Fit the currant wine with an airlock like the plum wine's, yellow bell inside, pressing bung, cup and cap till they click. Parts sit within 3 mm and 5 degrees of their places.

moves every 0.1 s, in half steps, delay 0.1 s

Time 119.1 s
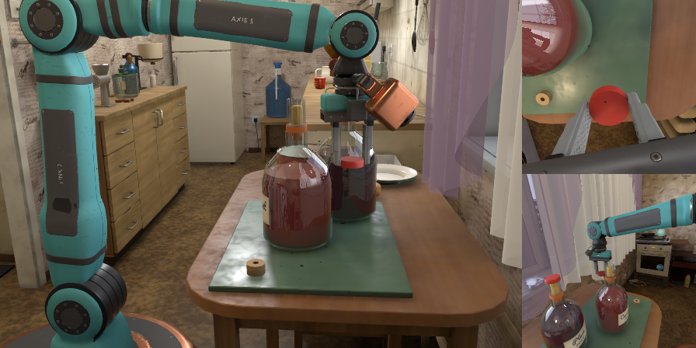C516 R538563483500600500600500508044

R467372535
R463374539
R456378544
R451384552
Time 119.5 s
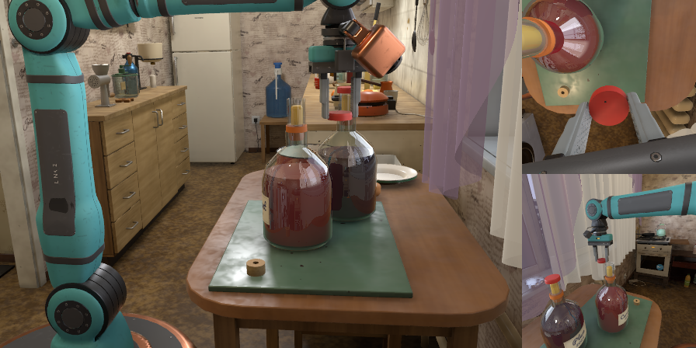C516 R533542489500600500600500508044

R441396561
R432414570
R429448574
R434480570
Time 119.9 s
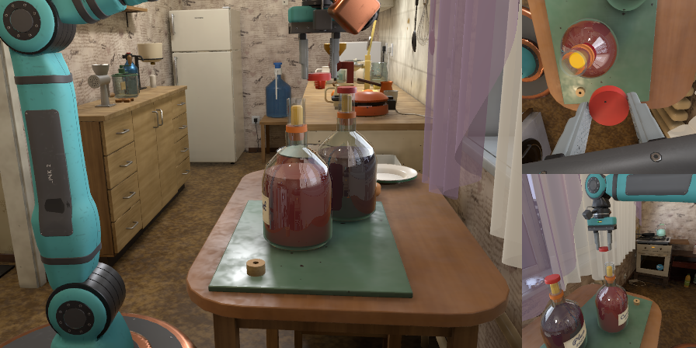C516 R523526499500600500600500508044

R449508556
R462520539
R478520522
R487516511
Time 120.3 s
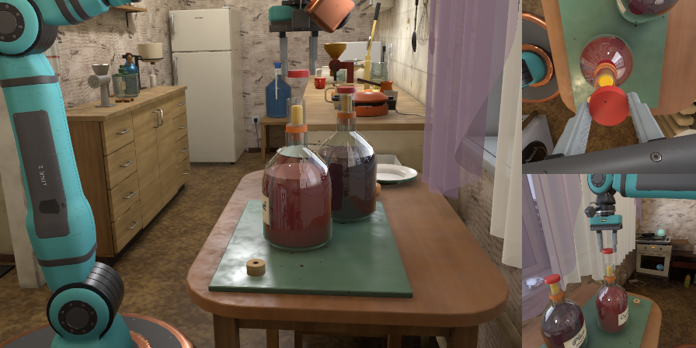C516 R516526508500600500600500508044

hold
hold
hold
hold
R498506500
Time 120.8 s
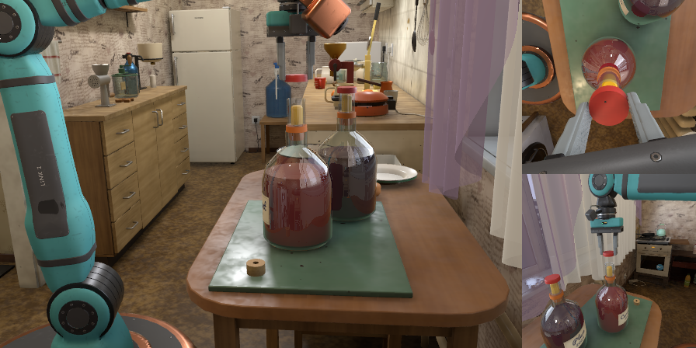C516 R514528509500600500600500508044

R498516500
R498528500
R496536500
R496536500
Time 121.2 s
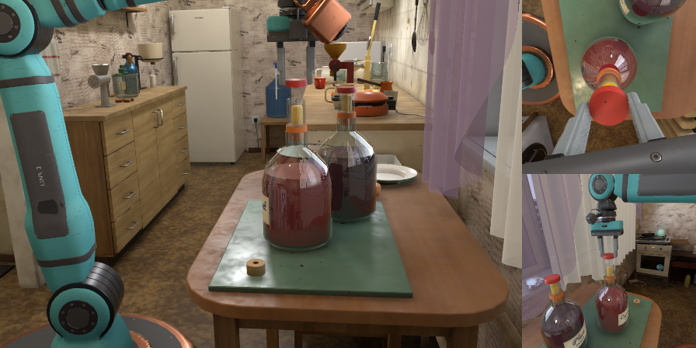C516 R514532509500600500600500508044

R496534500
R498526500
R500524500
R500522500
